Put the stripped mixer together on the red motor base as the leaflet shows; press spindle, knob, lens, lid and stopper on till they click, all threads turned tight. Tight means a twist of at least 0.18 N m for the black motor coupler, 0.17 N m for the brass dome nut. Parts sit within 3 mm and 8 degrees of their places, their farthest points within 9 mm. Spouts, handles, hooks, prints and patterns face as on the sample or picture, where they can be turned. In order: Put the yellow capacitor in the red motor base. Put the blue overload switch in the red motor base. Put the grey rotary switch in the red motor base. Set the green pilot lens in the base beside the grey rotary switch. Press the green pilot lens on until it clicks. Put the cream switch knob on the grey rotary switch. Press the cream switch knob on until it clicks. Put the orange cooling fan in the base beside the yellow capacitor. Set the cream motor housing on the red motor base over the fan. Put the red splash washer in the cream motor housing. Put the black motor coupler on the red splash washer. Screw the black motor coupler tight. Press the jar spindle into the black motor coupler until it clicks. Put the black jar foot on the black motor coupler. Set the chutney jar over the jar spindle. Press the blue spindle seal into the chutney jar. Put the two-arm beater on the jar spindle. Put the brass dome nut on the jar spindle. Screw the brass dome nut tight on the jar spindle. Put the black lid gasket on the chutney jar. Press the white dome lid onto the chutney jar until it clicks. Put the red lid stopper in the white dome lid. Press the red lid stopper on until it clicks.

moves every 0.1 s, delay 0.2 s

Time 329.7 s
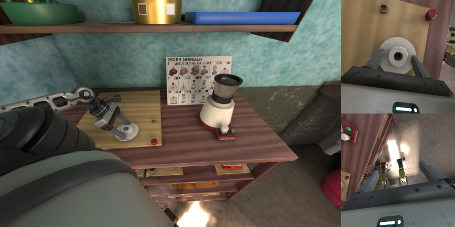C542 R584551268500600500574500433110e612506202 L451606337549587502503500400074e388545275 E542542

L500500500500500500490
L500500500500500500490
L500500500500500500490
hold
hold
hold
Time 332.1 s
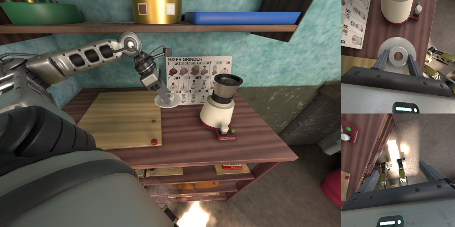C542 R584551268500600500574500433110e612506202 L504565348550587501503500400051e413532325 E542542

L544471510
L544472509e542478519
L545474509
L547480510
L549488511
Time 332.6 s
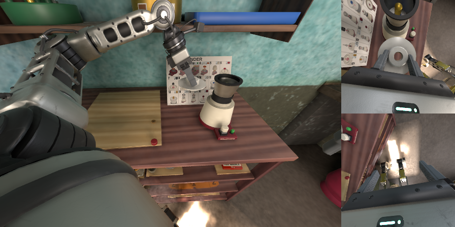C542 R584551268500600500574500433110e612506202 L528549353550587501503500400051e436521337 E542542

L551495511
L550498511
L542503509
L532506507
L518507505
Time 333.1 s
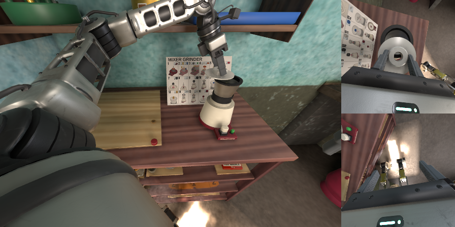C542 R584551268500600500574500433110e612506202 L554545358550587501503500400051e461516340 E542542

L507506503
L501504501
L500501500
hold
hold
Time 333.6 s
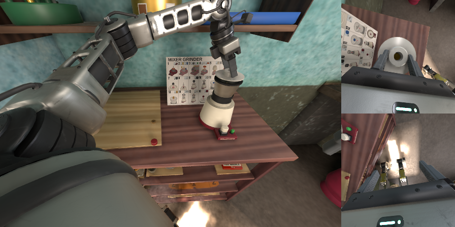C542 R584550268500600500574500433110e612506202 L561548360550587502503500400051e466517340 E542542

L499502500
L499504499
L499507499
L500508499
L500510500
L500510500e498500500
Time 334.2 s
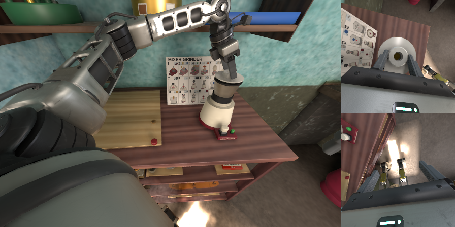C542 R584551268500600500574500433110e612506202 L560550360550587502503500400051e465518341 E542542

L500510500
L500511500
hold
hold
L500515500
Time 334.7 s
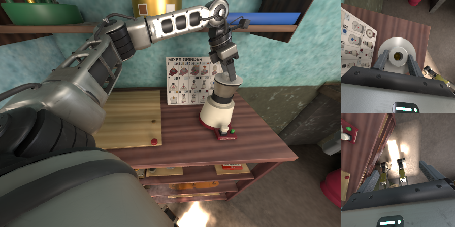C542 R584550268500600500574500433110e612506202 L561551360551586502503500400051e464518341 E542542

L500519500
L500522500
L500525500
L500526500
hold
hold
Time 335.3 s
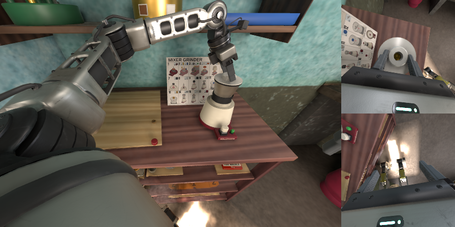C542 R584550268500600500574500433110e613506203 L561551360553584503504501400051e464519341 E542542

L499515500
L499506500
L499504499
L499503499
hold
L499503500
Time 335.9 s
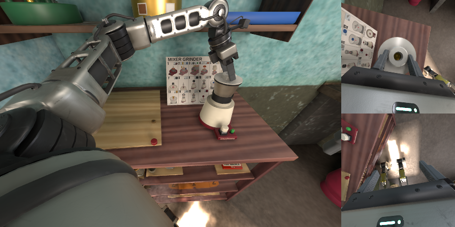C542 R584550268500600500574500433110e612506202 L560551360551586502504501400051e464518341 E542542

L499503500499500501514
hold
hold
hold
hold
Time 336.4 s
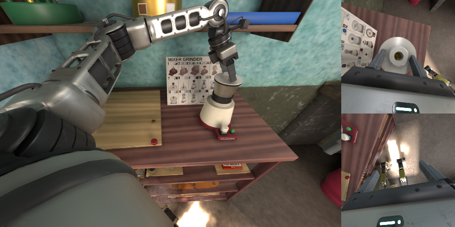C542 R584550268500600500574500433110e612506202 L560551360551586502503500400065e464518341 E542542

L499499500
L499493500
L496484498500502501500
L490479494500504500483
L479484488500507500500
L468495483500509500500
L461506480499511500500
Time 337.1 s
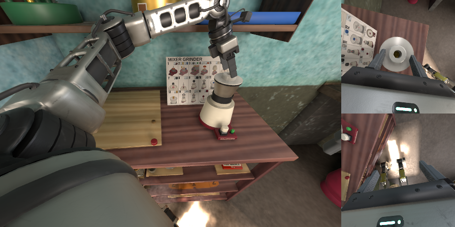C542 R584550268500600500574500433110e612506202 L557545358550587500499500400048e461516340 E542542

L458516478499513500500
L458524478500513501500
L460528479500512501500
L462531480499512500500
L463533480499511500500e464515488
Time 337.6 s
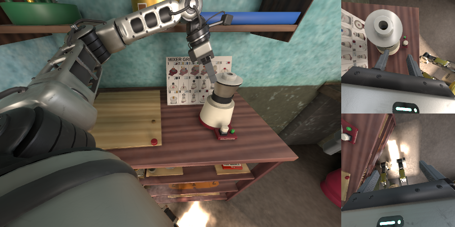C542 R584550268500600500574500433110e612506202 L536551347549587489479500402048e439524338 E542542

L463534480499511501500e463513485
L463534480499511501500
L463534481499511501500
L463533481500511500500
L463533481500511500500
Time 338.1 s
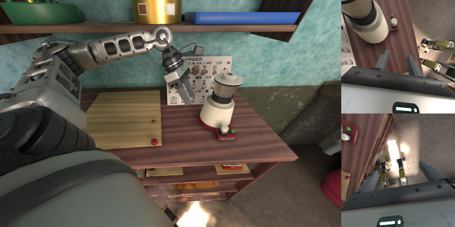C542 R584550268500600500574500433110e612506202 L514570336545587478457499410048e420531330 E542542

L463533481499511501500
L463533481499511501500
L463533481500511500500
L464531482500511500500
L468528484500510500500
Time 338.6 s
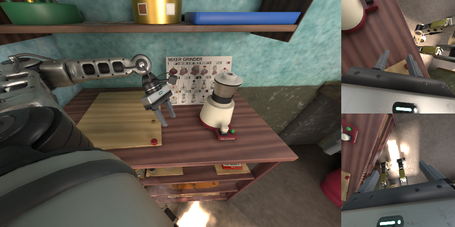C542 R584550268500600500574500433110e612506202 L496586326540587470442498419048e405535317 E542542

L477521488500507501500
L485513492500504501500
L493506496
hold
L500500501
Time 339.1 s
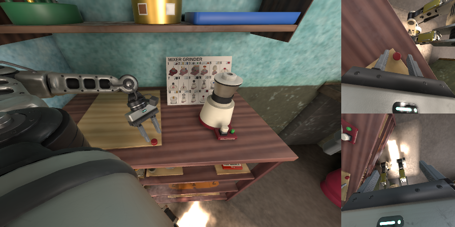C542 R584550268500600500574500433110e612506202 L483598320535587465431498427048e400535310 E542542

hold
L500501500
L501504500
L502508500500500499500
L503513501501500499500
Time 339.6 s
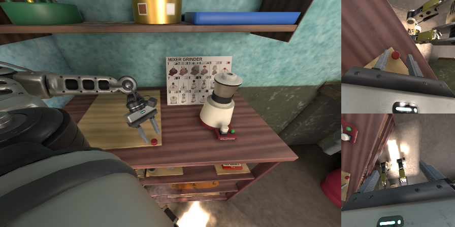C542 R584550268500600500574500433110e612506202 L483598320535587465431498427048e400535310 E542542

L502517501501500499500
L501515501
L500511500
hold
L500501500
